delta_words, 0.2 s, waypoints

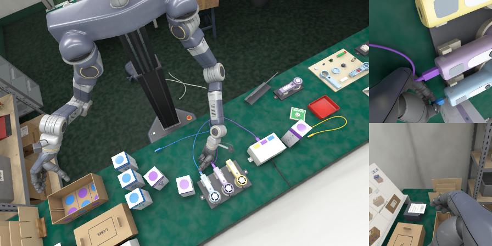R -597 719 112, 26 71 -66, -93 0 -36, 93, tips 15 -7 124, 21 101 125, 3 100 125, -13 101 122, -27 98 106. L -39 1071 229, -64 11 -76, -15 -99 -1, 0, tips 17 -37 125, 17 -54 126, 5 -41 112, -10 -43 56, -22 -42 50. Base. Camera 1111, -11 90 43, 99 12 0

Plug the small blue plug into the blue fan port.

R right 0 tipaway 0 open 1t500500500i500500500m500500500l500503499 L right 2 up 1 near 2 cw 1 open 1t504481493i502518493m500500500r500501500l501501500 B500500500
